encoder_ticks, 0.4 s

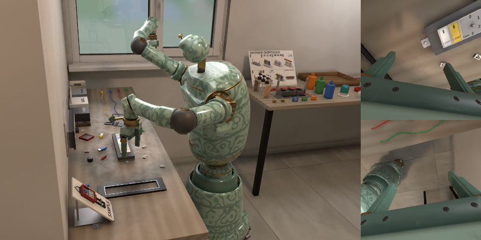R joints 134 10 64 101 11 129 13, 254 -570 296, 0 0 -100, 0 -100 0, 110. L joints 117 43 -101 110 127 -101 58, 507 182 79, 2 -1 -100, -63 -78 0, 104. Torso joints 191. Base. Camera 714 1463 789, -29 -87 -40, -95 29 5
3576,2158,2772,3196,2171,3518,2190,110,3380,2540,901,3303,3496,903,2710,104,191,0,0,2048

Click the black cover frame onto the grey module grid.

3576,2157,2771,3196,2172,3517,2190,110,3419,2734,855,3317,3505,878,2814,104,191,0,0,2048
